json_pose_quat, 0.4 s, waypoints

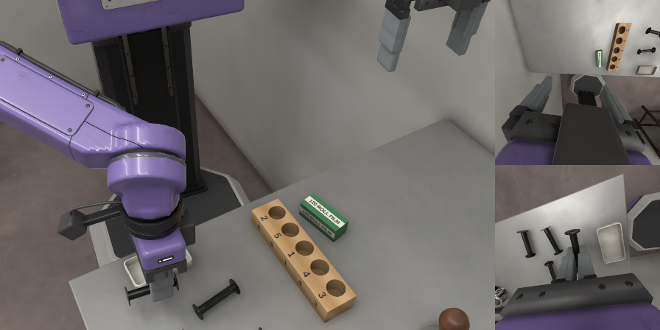R 597 -151 868, 7 -7 -99, -100 -1 -7, 10. L 543 231 1099, 0 -1 -100, -2 -100 1, 94. Camera 960 -190 1457, -63 28 -72, 39 92 2
{"right": {"position": [0.597, -0.151, 0.868], "rotation": [0.001, -0.708, 0.705, -0.051], "gripper": 0.010}, "left": {"position": [0.543, 0.231, 1.099], "rotation": [0.003, 1.000, -0.012, -0.002], "gripper": 0.094}}

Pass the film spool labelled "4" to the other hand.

{"right": {"position": [0.579, -0.080, 0.887], "rotation": [-0.002, -0.815, 0.534, -0.224], "gripper": 0.000}, "left": {"position": [0.553, 0.176, 1.067], "rotation": [0.029, 0.990, -0.133, -0.037], "gripper": 0.046}}
